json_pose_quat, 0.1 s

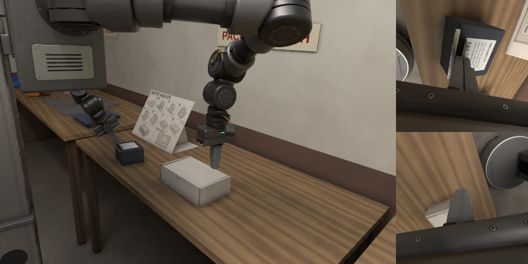R 416 -237 231, 0 1 -100, -100 1 0, 0. L 310 409 106, 48 -1 -88, 88 -3 48, 0. Base. Camera -41 -848 583, 51 80 -32, 85 -53 4
{"right": {"position": [0.416, -0.237, 0.231], "rotation": [0.002, -0.702, 0.712, 0.002], "gripper": 0.000}, "left": {"position": [0.310, 0.409, 0.106], "rotation": [0.175, 0.695, 0.675, 0.175], "gripper": 0.000}, "base": [0.000, 0.000, 0.000]}

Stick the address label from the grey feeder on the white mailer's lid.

{"right": {"position": [0.416, -0.237, 0.232]}, "left": {"position": [0.312, 0.408, 0.126], "rotation": [0.171, 0.698, 0.675, 0.169]}}
